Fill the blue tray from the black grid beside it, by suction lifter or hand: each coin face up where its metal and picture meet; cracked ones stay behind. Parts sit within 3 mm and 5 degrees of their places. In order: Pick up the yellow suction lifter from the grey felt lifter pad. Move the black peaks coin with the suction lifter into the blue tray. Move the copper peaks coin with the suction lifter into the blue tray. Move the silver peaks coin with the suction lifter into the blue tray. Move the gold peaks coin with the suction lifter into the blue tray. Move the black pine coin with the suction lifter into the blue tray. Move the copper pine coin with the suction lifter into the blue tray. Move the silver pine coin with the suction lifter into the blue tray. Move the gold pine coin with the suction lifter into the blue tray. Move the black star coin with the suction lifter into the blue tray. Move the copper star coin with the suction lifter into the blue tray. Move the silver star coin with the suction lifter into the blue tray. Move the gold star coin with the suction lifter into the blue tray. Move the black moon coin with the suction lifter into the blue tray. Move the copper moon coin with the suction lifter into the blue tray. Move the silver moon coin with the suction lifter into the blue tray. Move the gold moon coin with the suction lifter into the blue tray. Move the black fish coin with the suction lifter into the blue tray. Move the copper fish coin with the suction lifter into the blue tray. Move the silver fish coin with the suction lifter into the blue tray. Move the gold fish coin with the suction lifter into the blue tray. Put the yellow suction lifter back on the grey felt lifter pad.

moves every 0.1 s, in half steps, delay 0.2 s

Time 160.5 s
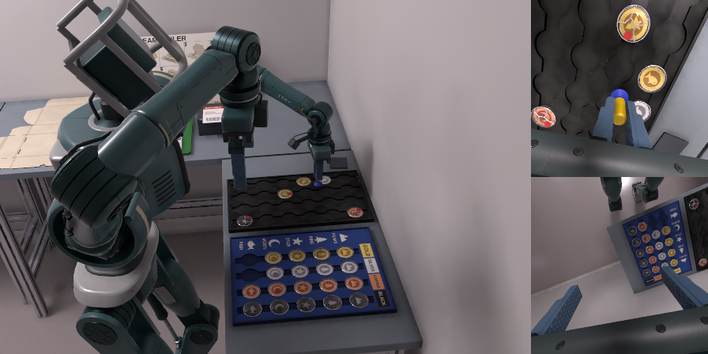C537 R484639437500600501507499600110e440604379 L532753577499600498487502599015e467670602

L513504527503506499500
hold
hold
hold
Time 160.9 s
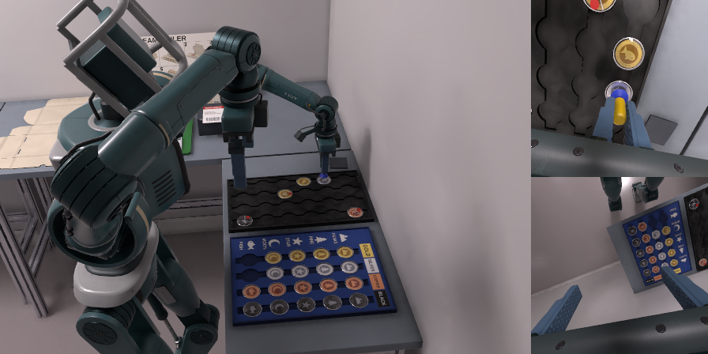C537 R484639437500600501507499600110e440604379 L535754584500600500492500600015e468670602

hold
L503512499
L503522499
L501524498
L503516499
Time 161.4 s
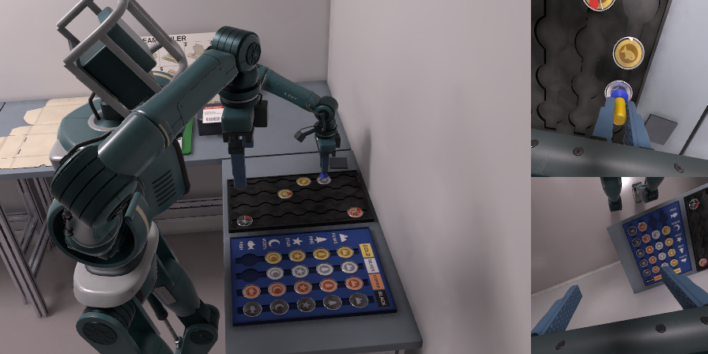C537 R484639437500600501507499600110e440604379 L536755584500600500492500600015e468671601

hold
hold
hold
L500502500
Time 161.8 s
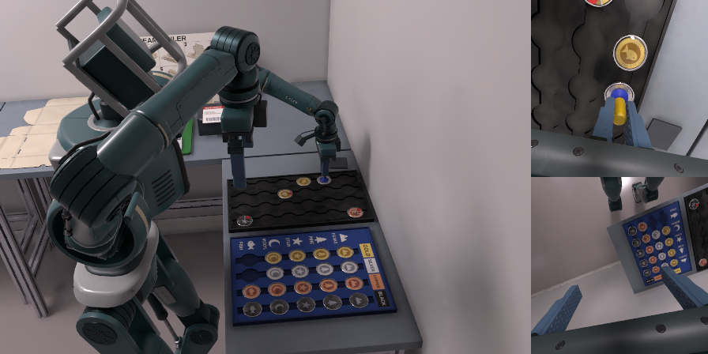C537 R484639437500600501507499600110e440604379 L536757584500600500492500600015e469672600

L500500500
L500498500
L500494500
L500486500
L497480497
L490482481500494500500
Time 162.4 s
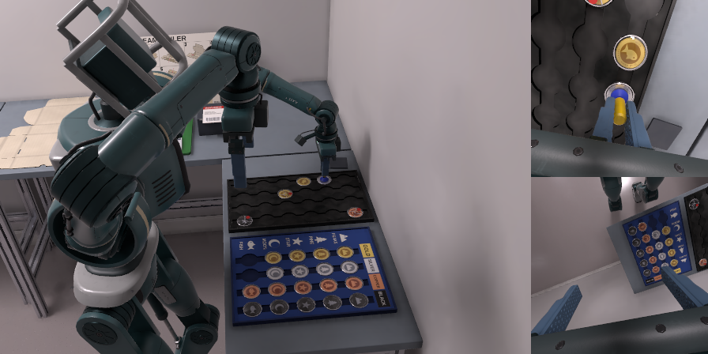C537 R484639437500600501507499600110e440604379 L536757584500600500492500600015e469671601

L480488462500486500500
L466490439500482500500e491486507
L453492422500480500500
L447492411500480500500
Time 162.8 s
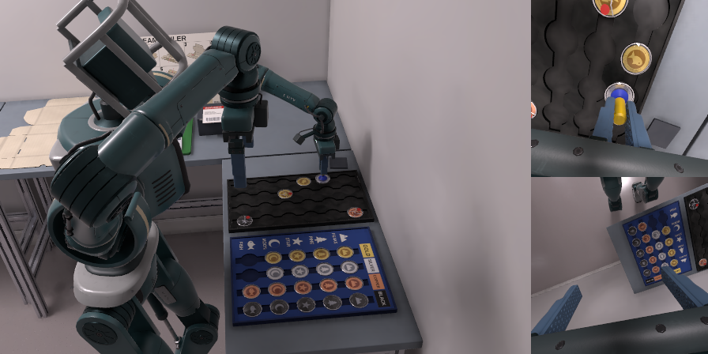C537 R484639437500600501507499600110e440604379 L533753578500600500485500599015e467669602

L442494405500480500500
L443496403500480500500
L445496404498478499500
L444496401498478499500
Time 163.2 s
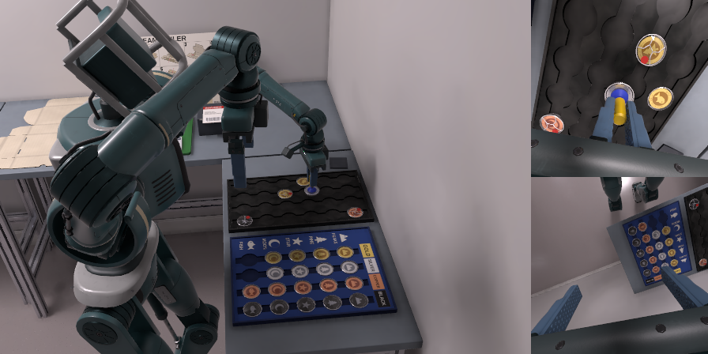C537 R484639437500600501507499600110e440604379 L520752557500600501470499595015e467669602

L444498401497478501500e533504476
L446498402499480502500e542502469
L445498404500480500500
L443498403500478500500
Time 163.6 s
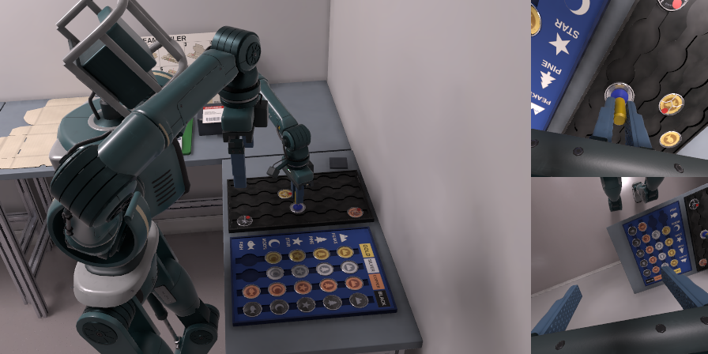C537 R484639437500600501507499600110e440604379 L508751536500600500455500589015e473670597

L443500403498478499500
L446500402498478499500
L443502403498480499500
L445502404498480499500
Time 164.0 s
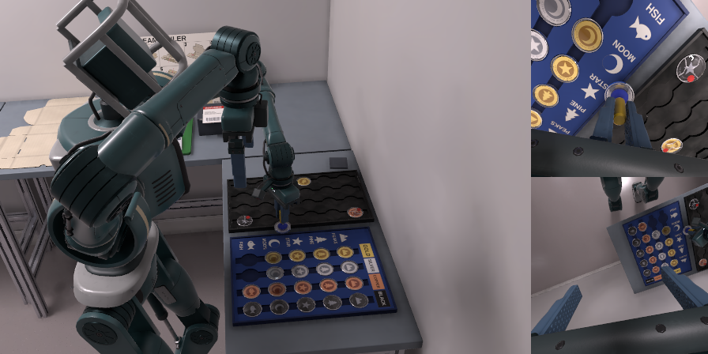C537 R484639437500600501507499600110e440604379 L497751518500600501443500582015e484674586

L445502404497478501500e547526411
L446504406499478502500
L450506414500480500500
L460506431498482499500
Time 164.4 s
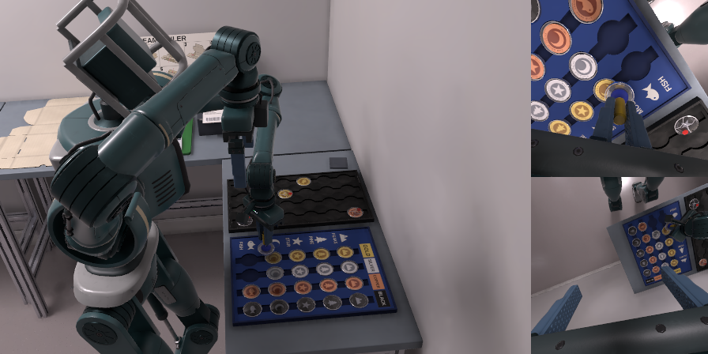C537 R484639437500600501507499600110e440604379 L484752495500600501430499572015e494681568

L472506451498484499500
L484504475498488499500
L495502492500496500500
hold
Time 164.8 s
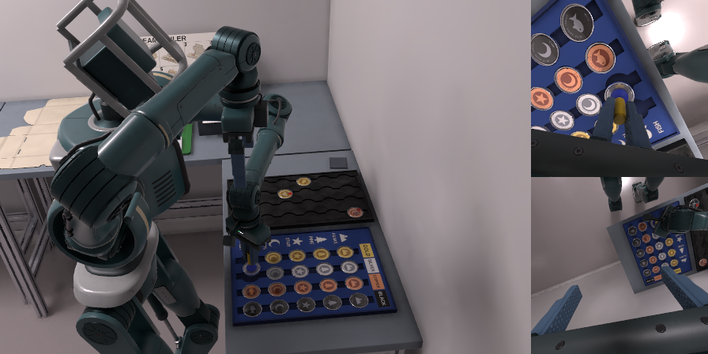C537 R484639437500600501507499600110e440604379 L478753484500600500422500563015e497686555

hold
L502508501
L501516503
L501518503
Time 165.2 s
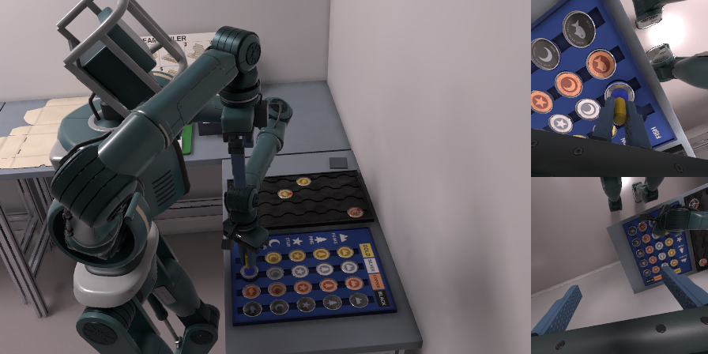C537 R484639437500600501507499600110e440604379 L478753483500600500423500563015e497686555

L502514501
L500512500
L498512499497500501500
L499506502487500499500
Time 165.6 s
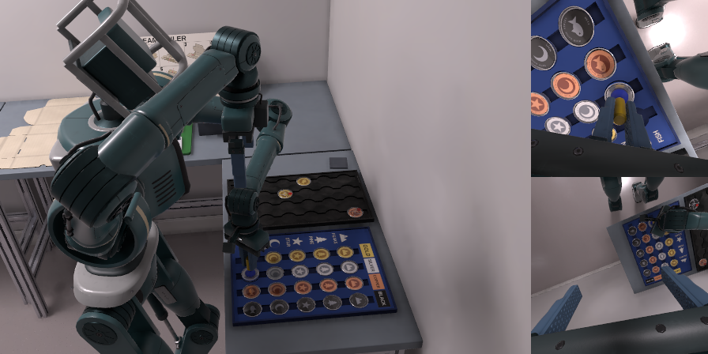C537 R484639437500600501507499600110e440604379 L478756484500600500422500563015e496687555

L500502506477500498500
L498502510471500497500
L498502510470500499500
L499502508481500499500
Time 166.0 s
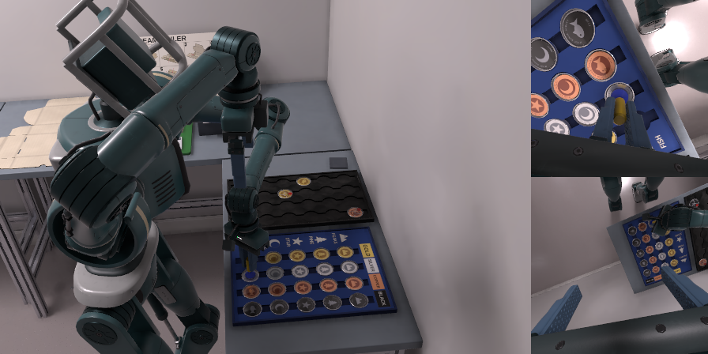C537 R484639437500600501507499600110e440604379 L478757484501599489423508563015e493688565

hold
hold
hold
L500494500
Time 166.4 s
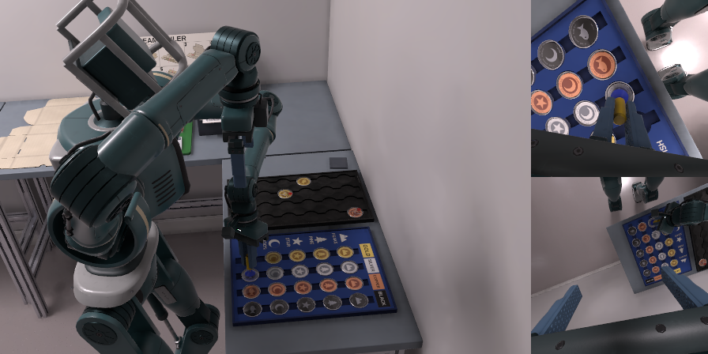C537 R484639437500600501507499600110e440604379 L478757485502597478423516561015e490689571

L500486504
L507484520502506501500
L518488541504514500500
L529492565505518498500
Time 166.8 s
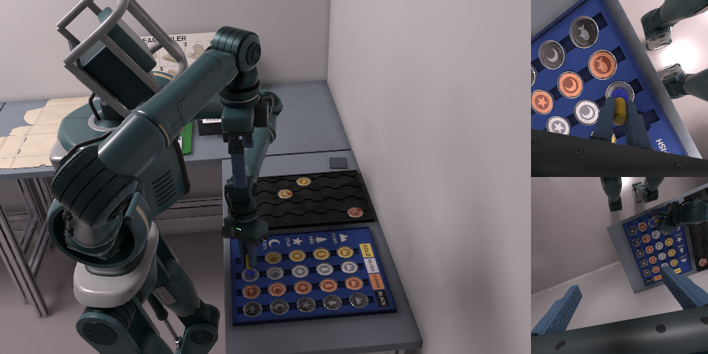C537 R484639437500600501507499600110e440604379 L478754487501598478423515563015e490687572

L536494585507520498500
L541494599507520498500
L544494603507520498500e448454574
L543496605507520498500e444456568
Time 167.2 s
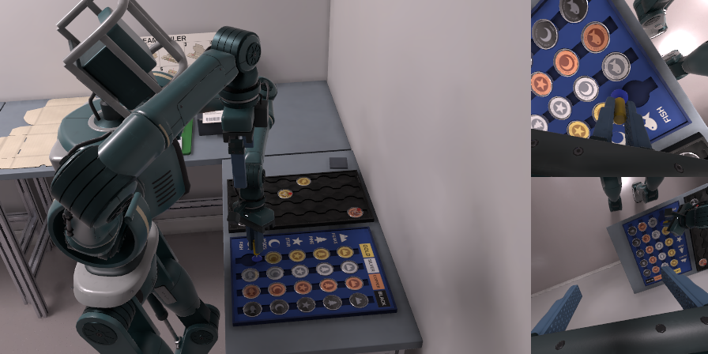C537 R484639437500600501507499600110e440604379 L486753504500598482433513573015e483679587

L543498605509520499500
L545498605509520499500
L545498605507520498500
L545500605507520498500
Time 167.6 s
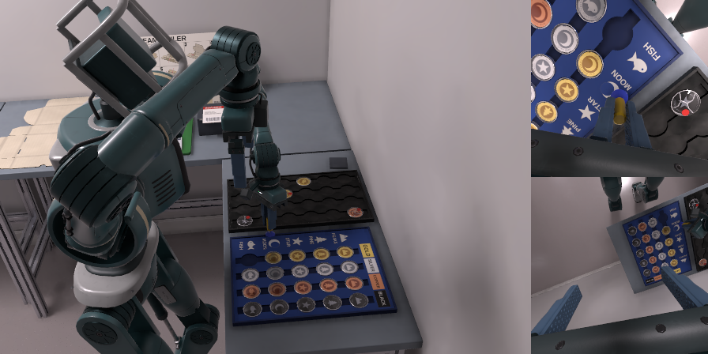C537 R484639437500600501507499600110e440604379 L494752523499599486443511582015e471671599

L546500603507522498500
L546500603507522498500
L546500603507520498500
L543502605507520498500
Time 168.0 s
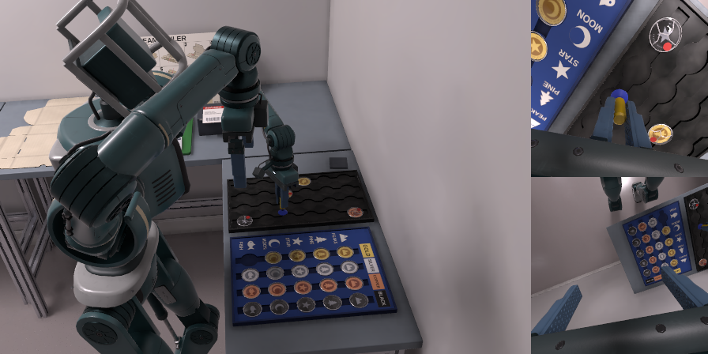C537 R484639437500600501507499600110e440604379 L503752546499600490456508590015e460669606

L545502605507520498500
L543504600509520499500
L541506593509520499500e499490502
L533506575507520498500e503494499
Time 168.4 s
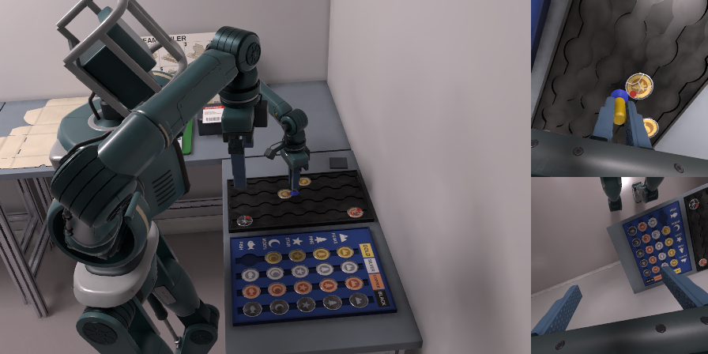C537 R484639437500600501507499600110e440604379 L514753570499600496471504596015e455668608

L525504552505516498500e503498499
L511504528505510498500
L503502510503504499500
L500502500
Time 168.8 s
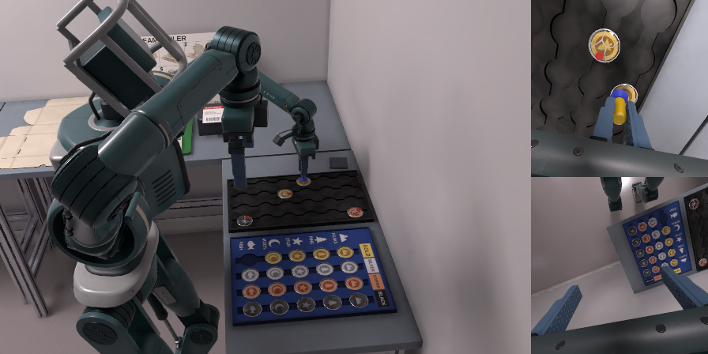C537 R484639437500600501507499600110e440604379 L519754582500600500482500598015e456667608

hold
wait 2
L498508499
L497516501
L497518501
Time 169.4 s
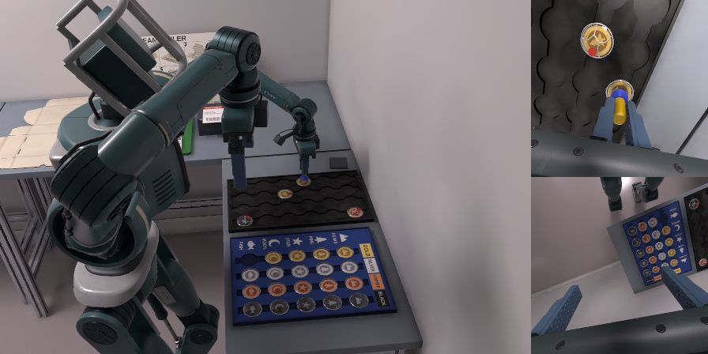C537 R484639437500600501507499600110e440604379 L519755582500600500483500598015e456667608

L500512500
L500506500
hold
L500504500
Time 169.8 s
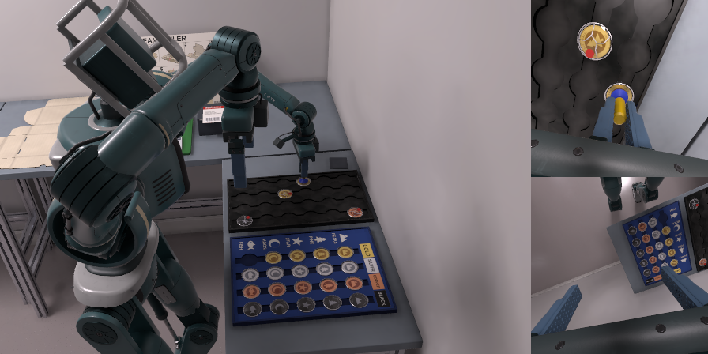C537 R484639437500600501507499600110e440604379 L519757583500600500483500598015e457668608

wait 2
L500502500
L500498500
L500496500
L500494500
L500486500
L499482497
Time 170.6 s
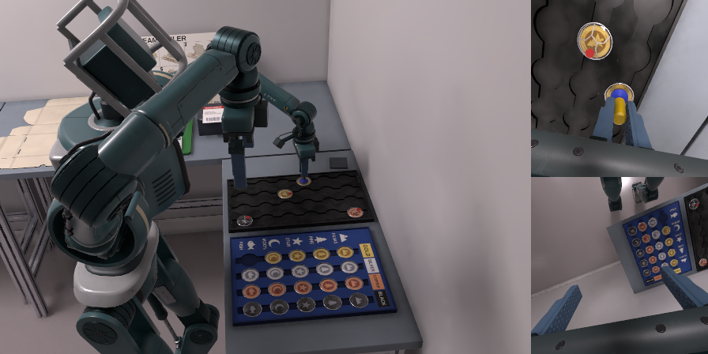C537 R484639437500600501507499600110e440604379 L519756583500600500483500598015e456668608

L492482482500496500500
L484486464500492500500
L471490442500488500500
L462492425500488500500
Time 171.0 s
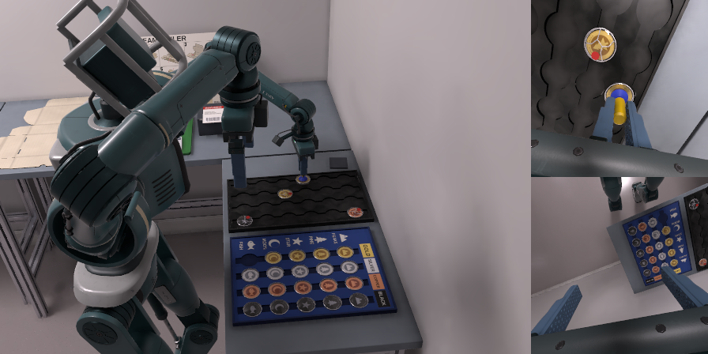C537 R484639437500600501507499600110e440604379 L517753579500600500480500598015e455667609

L456492414498488499500
L455494412498488499500
L454496409500486500500
L454496407500486500500e534500485
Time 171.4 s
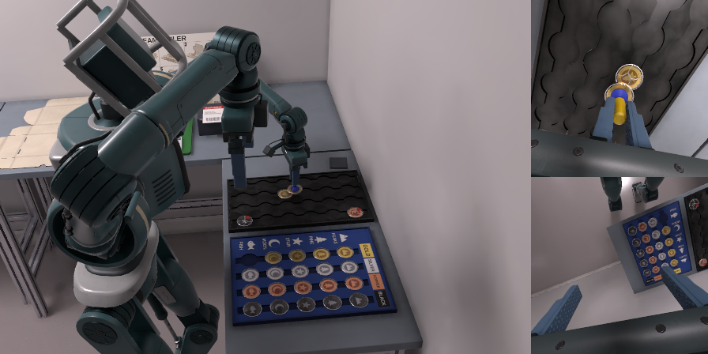C537 R484639437500600501507499600110e440604379 L507751559500600500470500595015e456668608

L454496407498488499500
L454496407498488499500
L454498407499486502500
L454498407499486502500
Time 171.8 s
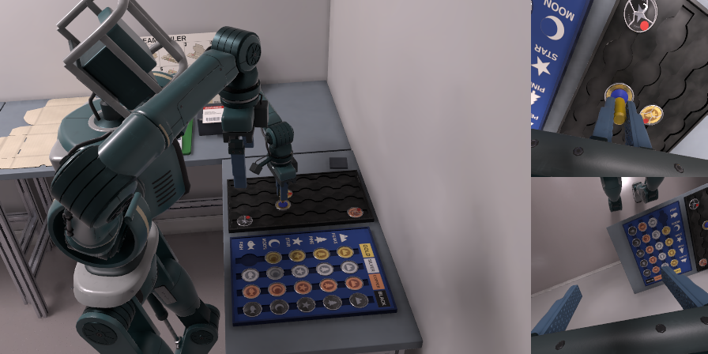C537 R484639437500600501507499600110e440604379 L499750542501600500462500593015e464669604

L454500407498486499500
L454500409498486499500e563518443
L454500409498488499500e565520431
L454502407500488500500e566524423
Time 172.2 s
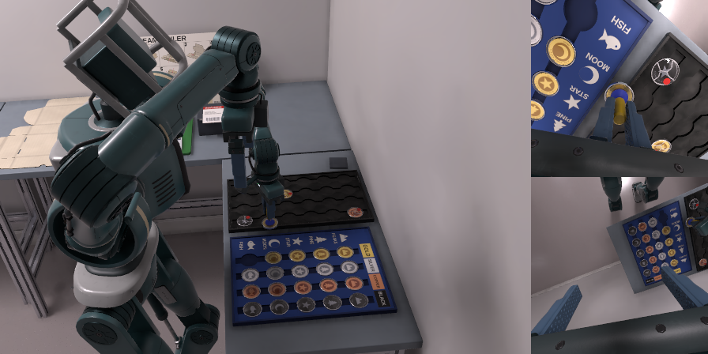C537 R484639437500600501507499600110e440604379 L488750520500600500452500588015e478673593

L457504411499486502500
L459504418497486501500
L467506436498488499500
L476506452498490499500
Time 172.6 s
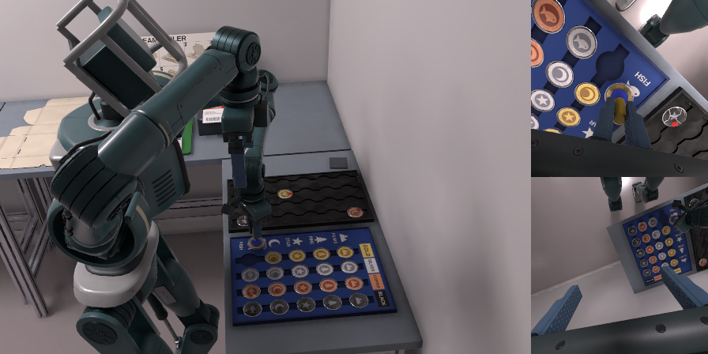C537 R484639437500600501507499600110e440604379 L479751504500600500445500584015e490679576

L489504474
L497502492500498500500
hold
hold
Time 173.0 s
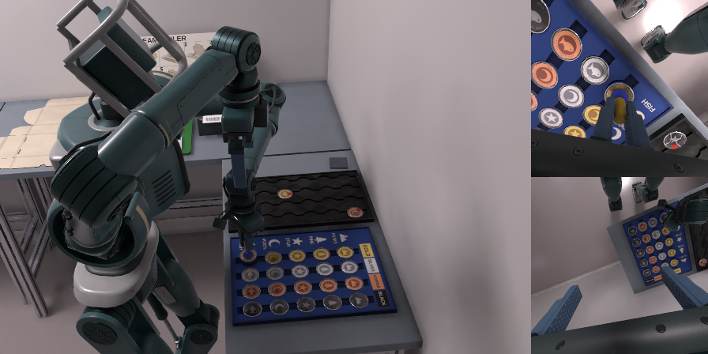C537 R484639437500600501507499600110e440604379 L476752497500600500441500581015e493682569

L501510503
L503520503
L501522503
L500516500
L500512500
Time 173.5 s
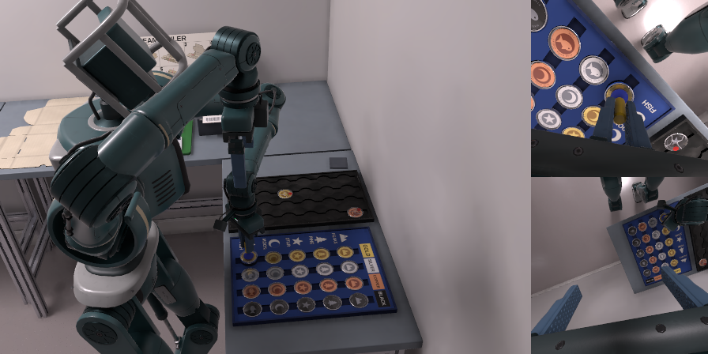C537 R484639437500600501507499600110e440604379 L477755498500600500441500581015e492683570

L500510500498500499500
L499504502489500500500
L500502506479500498500
L500502511471500497500
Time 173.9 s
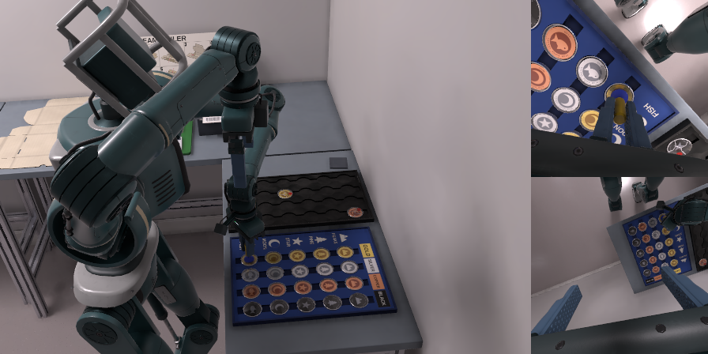C537 R484639437500600501507499600110e440604379 L476757498500600499441501581015e491684571

L498502512468500498500
L499504508479500498500
hold
hold
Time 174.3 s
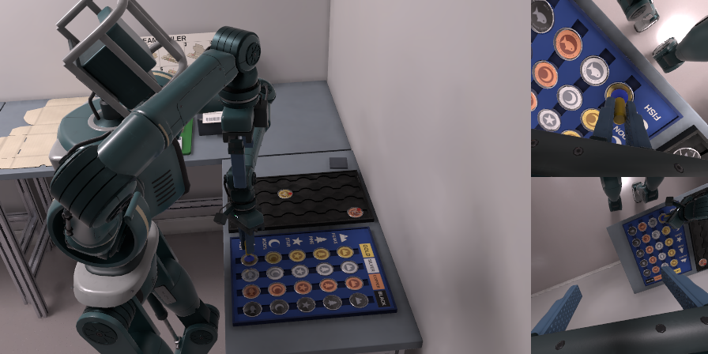C537 R484639437500600501507499600110e440604379 L476756499502598478441519579015e483684584

L499494502
L500486504
L511484517502500501500
L524488533504500501500
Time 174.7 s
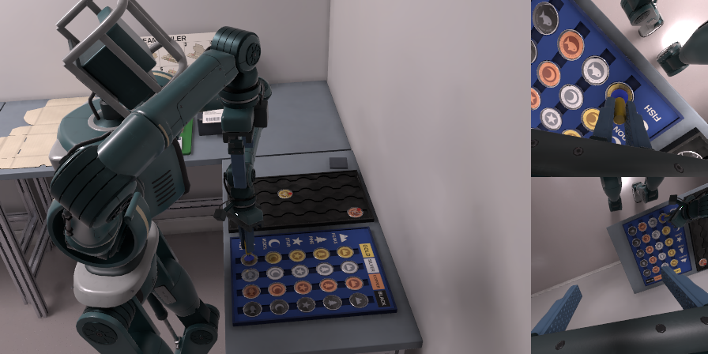C537 R484639437500600501507499600110e440604379 L476755500502597477441519579015e483683585

L537490553504500501500
L547492572504500500500e459462551
L554494583506500500500e454460553
L557494586506500500500e452466546
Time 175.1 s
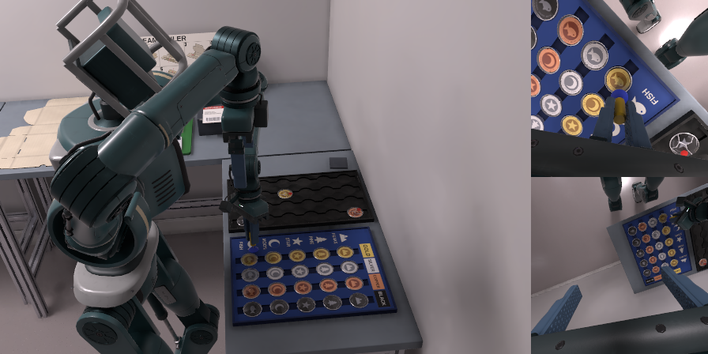C537 R484639437500600501507499600110e440604379 L482753508502598479441518579015e477677593

L560496588506500500500
L559496587506500500500
L559496587506500500500
L558496589506500500500
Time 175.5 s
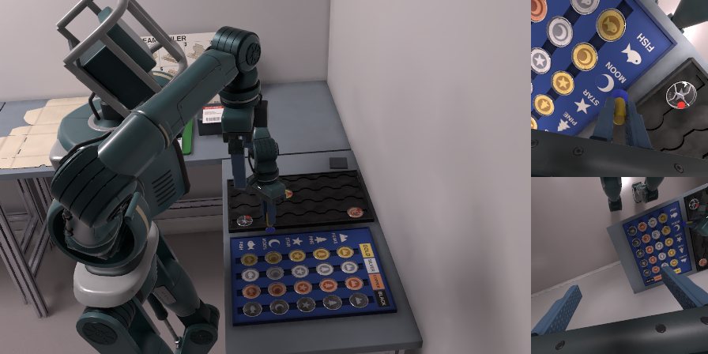C537 R484639437500600501507499600110e440604379 L495752526501599483441514580015e467671602

L558498589506500502500
L559498587
L559498587504500500500
L559500587506500500500
